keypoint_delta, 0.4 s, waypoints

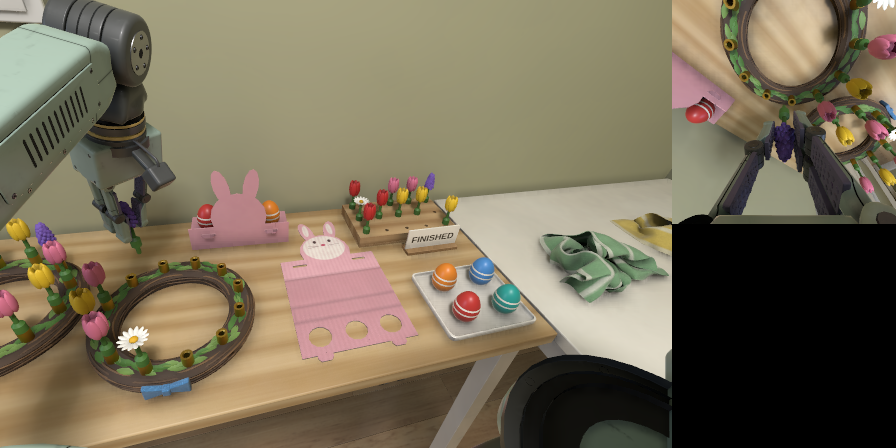R -277 303 405, -22 97 13, -50 0 -86, 22. Camera 455, 4 58 81, 100 -8 0

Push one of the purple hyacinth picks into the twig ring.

R476534495495499495500499502
